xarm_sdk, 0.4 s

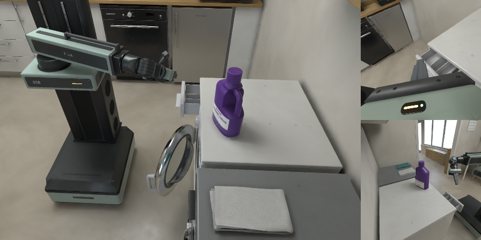R 62 592 953, -71 39 -59, 48 88 0, 0. Camera 1145 663 1656, -73 -3 -68, -4 100 1
arm.set_servo_cartesian([61.9, 592.0, 952.6, 179.6, -54.1, 151.7])
arm.set_gripper_position(0)

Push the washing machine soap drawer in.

arm.set_servo_cartesian([61.4, 592.3, 903.9, 179.6, -53.8, 151.7])
